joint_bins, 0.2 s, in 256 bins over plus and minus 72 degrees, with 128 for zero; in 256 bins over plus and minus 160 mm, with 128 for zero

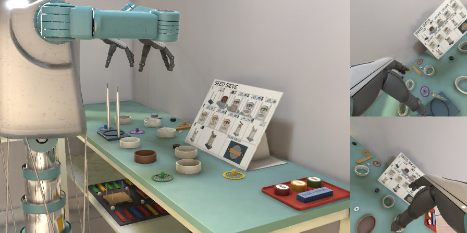R joints 92 6 -82 105 -128 102 -88, 440 49 1121, 0 0 -100, 100 0 0, 96, tips 15 -12 123, 21 106 124, 4 106 125. L joints -7 79 21 126 67 -73 34, 410 401 1106, 0 0 -100, -100 0 0, 96, tips 15 12 123, 21 -106 124, 4 -106 125. Torso joints 386. Base. Camera -154 -1395 1273, 41 88 -21, 91 -42 0

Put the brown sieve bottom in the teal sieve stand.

128 128 128 128 128 128 128 255 128 128 128 128 128 128 128 128 128 124 129 130 128 128 130 129 255 128 128 128 128 128 128 128 128 128 128 128 128 128
